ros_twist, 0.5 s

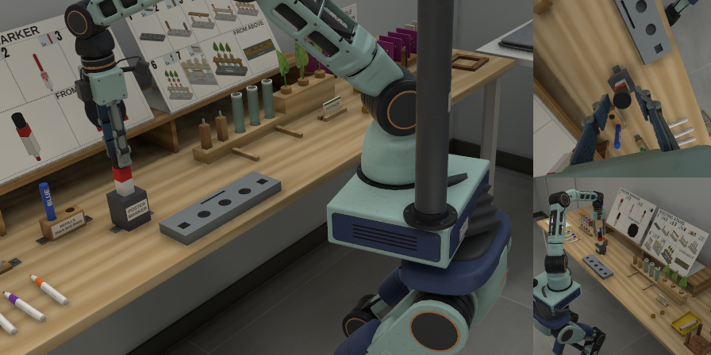R 565 168 948, -1 -2 -100, -88 48 0, 50. Base. Camera -404 1167 1572, 47 -75 -47, -87 -49 -8

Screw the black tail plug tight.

twist: {linear: {x: -0.028, y: -0.010, z: 0.119}, angular: {x: 0.00, y: 0.00, z: 0.00}}
gripper: {position: 0.050}
cmd_vel: {linear: {x: 0.000, y: 0.000}, angular: {z: 0.000}}
